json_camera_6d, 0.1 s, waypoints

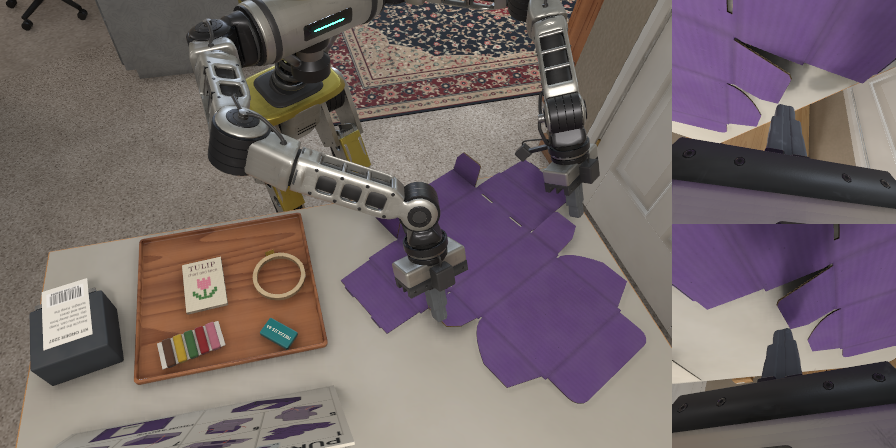R 176 151 843, 25 85 46, 88 -39 26, 0. L 473 -27 970, 34 80 49, 71 -56 42, 0. Base. Camera 822, -2 -60 -80
{"right": {"position": [0.176, 0.151, 0.843], "rotation": [-0.402, -0.344, 0.849, 0.882, -0.395, 0.258], "gripper": 0.000}, "left": {"position": [0.473, -0.027, 0.970], "rotation": [-0.616, -0.207, 0.760, 0.712, -0.559, 0.425], "gripper": 0.000}, "base": [0.000, 0.000, 0.000]}

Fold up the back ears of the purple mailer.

{"right": {"position": [0.165, 0.174, 0.859], "rotation": [-0.397, -0.345, 0.850, 0.871, -0.432, 0.232], "gripper": 0.000}, "left": {"position": [0.485, -0.019, 0.996], "rotation": [-0.617, -0.210, 0.759, 0.708, -0.569, 0.418], "gripper": 0.000}, "base": [0.001, 0.000, 0.000]}
